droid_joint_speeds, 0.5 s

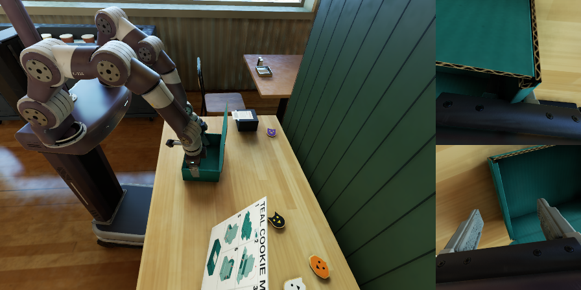R joints -3 32 44 73 27 31 -22, 486 -116 895, 4 23 -97, -4 97 23, 84. L joints -11 29 79 53 39 -9 -27, 495 126 801, 45 1 -89, -3 100 0, 15. Torso joints 763. Base. Camera 598 -668 1545, -4 72 -69, 100 9 3

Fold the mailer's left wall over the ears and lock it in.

[0.00, -0.01, 0.00, 0.01, 0.00, 0.00, -0.01, 0.10, -0.01, -0.11, -0.04, 0.15, 0.02, 0.00, -0.02, 0.91, 0.001, 0.000, 0.000, 0.000]
